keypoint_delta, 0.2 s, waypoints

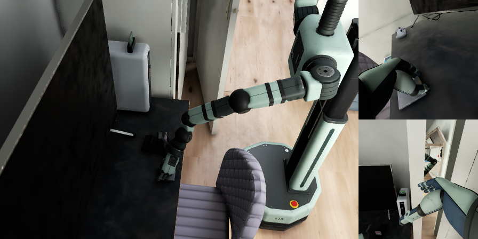R 245 565 1287, -51 60 -61, -83 -18 52, 81, tips 13 -10 103, 18 89 104, 3 90 105, -11 90 102. L -45 1222 795, -46 89 2, 7 1 100, 17, tips 14 -19 104, 13 -60 105, 5 -37 63, -8 -34 56. Camera 1234, 2 74 67, 100 -3 0

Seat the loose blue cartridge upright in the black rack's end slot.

R501500500499500500499500500 L525499498501501503501501494t497500500i500500500m500500500r500500500
